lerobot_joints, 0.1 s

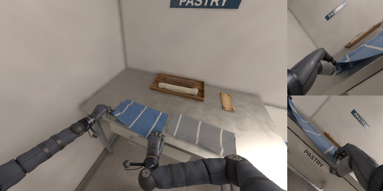R joints 50 11 -109 105 -27 -107 99, 455 19 858, 62 -12 -77, 78 2 62, 36, tips 15 21 124, 21 73 125, 4 73 125, -13 73 122, -27 74 109. L joints 0 55 -21 98 34 5 17, 573 321 897, 68 -25 -69, -65 24 -72, 0, tips 16 -42 124, 17 -51 125, 6 -45 63, -10 -43 56, -22 -42 51. Torso joints 729. Base. Head 11 40. Camera 133 17 1450, 75 15 -64, 20 -98 0
{"right_j1.pos": 50.3, "right_j2.pos": 11.2, "right_j3.pos": -108.6, "right_j4.pos": 105.4, "right_j5.pos": -27.2, "right_j6.pos": -106.5, "right_j7.pos": 99.3, "right_grip.pos": 38, "right_thumb_x.pos": 15.3, "right_thumb_y.pos": 21.5, "right_thumb_z.pos": 124.5, "right_index_x.pos": 20.8, "right_index_y.pos": 72.5, "right_index_z.pos": 125.3, "right_middle_x.pos": 3.8, "right_middle_y.pos": 72.5, "right_middle_z.pos": 125.3, "right_ring_x.pos": -12.5, "right_ring_y.pos": 72.6, "right_ring_z.pos": 121.6, "right_little_x.pos": -27.4, "right_little_y.pos": 74.2, "right_little_z.pos": 109.4, "left_j1.pos": 0.2, "left_j2.pos": 54.8, "left_j3.pos": -20.9, "left_j4.pos": 97.8, "left_j5.pos": 34.3, "left_j6.pos": 5.4, "left_j7.pos": 17.0, "left_grip.pos": 0, "left_thumb_x.pos": 15.8, "left_thumb_y.pos": -42.2, "left_thumb_z.pos": 124.4, "left_index_x.pos": 16.7, "left_index_y.pos": -51.2, "left_index_z.pos": 125.5, "left_middle_x.pos": 6.4, "left_middle_y.pos": -45.1, "left_middle_z.pos": 62.5, "left_ring_x.pos": -10.2, "left_ring_y.pos": -42.9, "left_ring_z.pos": 56.1, "left_little_x.pos": -21.9, "left_little_y.pos": -41.7, "left_little_z.pos": 51.1, "t1.pos": 729.2, "forward.pos": 0.0, "left.pos": 0.0, "turn_left.pos": 0.0, "pan.pos": 11.4, "tilt.pos": 40.0}

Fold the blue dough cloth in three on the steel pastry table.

{"right_j1.pos": 49.7, "right_j2.pos": 10.9, "right_j3.pos": -108.7, "right_j4.pos": 105.3, "right_j5.pos": -27.2, "right_j6.pos": -106.8, "right_j7.pos": 99.3, "right_grip.pos": 34, "right_thumb_x.pos": 15.4, "right_thumb_y.pos": 21.4, "right_thumb_z.pos": 124.5, "right_index_x.pos": 20.3, "right_index_y.pos": 68.7, "right_index_z.pos": 124.6, "right_middle_x.pos": 4.0, "right_middle_y.pos": 69.8, "right_middle_z.pos": 125.0, "right_ring_x.pos": -12.6, "right_ring_y.pos": 72.9, "right_ring_z.pos": 121.7, "right_little_x.pos": -27.0, "right_little_y.pos": 73.9, "right_little_z.pos": 109.2, "left_j1.pos": 0.3, "left_j2.pos": 54.8, "left_j3.pos": -21.0, "left_j4.pos": 97.7, "left_j5.pos": 34.3, "left_j6.pos": 5.4, "left_j7.pos": 17.1, "left_grip.pos": 0, "left_thumb_x.pos": 19.3, "left_thumb_y.pos": -71.2, "left_thumb_z.pos": 109.2, "left_index_x.pos": 23.2, "left_index_y.pos": -21.7, "left_index_z.pos": 109.1, "left_middle_x.pos": 6.4, "left_middle_y.pos": -44.8, "left_middle_z.pos": 63.2, "left_ring_x.pos": -10.5, "left_ring_y.pos": -42.9, "left_ring_z.pos": 55.7, "left_little_x.pos": -21.5, "left_little_y.pos": -41.4, "left_little_z.pos": 51.3, "t1.pos": 729.0, "forward.pos": -0.1, "left.pos": 0.0, "turn_left.pos": 0.0, "pan.pos": 11.4, "tilt.pos": 40.1}
